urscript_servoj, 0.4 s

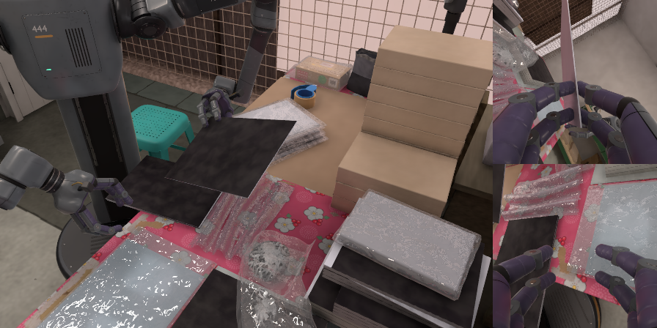R joints 11 28 -29 113 -119 80 -106, 462 63 124, 2 64 -77, 83 -44 -34, 59, tips 22 -40 176, 22 39 176, -22 40 176, -22 -39 176. L joints -30 114 -70 124 -105 -105 -45, 268 372 241, 94 -32 11, -25 -43 87, 0, tips 22 7 174, 22 -8 174, -22 -8 174, -22 7 175. Torso joints 602. Camera 1267 199 905, -75 21 -63, 27 96 0
servoj([0.1920, 0.4877, -0.5146, 1.9655, -2.0748, 1.3951, -1.8572]) # right
rq_move(155) # right
set_thumb([0.022, -0.040, 0.176]) # right
set_index([0.022, 0.039, 0.176]) # right
set_middle([-0.022, 0.040, 0.176]) # right
set_ring([-0.022, -0.039, 0.176]) # right
servoj([-0.5223, 1.9917, -1.2304, 2.1619, -1.8354, -1.8296, -0.7790]) # left
rq_move(255) # left
set_thumb([0.022, 0.007, 0.174]) # left
set_index([0.022, -0.008, 0.174]) # left
set_middle([-0.022, -0.008, 0.174]) # left
set_ring([-0.022, 0.007, 0.175]) # left
set_torso([0.602])

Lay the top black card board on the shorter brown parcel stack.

servoj([0.1922, 0.4878, -0.5146, 1.9674, -2.0751, 1.3958, -1.8559]) # right
rq_move(154) # right
set_thumb([0.022, -0.039, 0.177]) # right
servoj([-0.4295, 2.1203, -1.2707, 2.0547, -1.7045, -1.8050, -0.4742]) # left
set_thumb([0.022, -0.016, 0.161]) # left
set_index([0.022, 0.026, 0.154]) # left
set_middle([-0.022, 0.026, 0.153]) # left
set_ring([-0.022, -0.029, 0.153]) # left
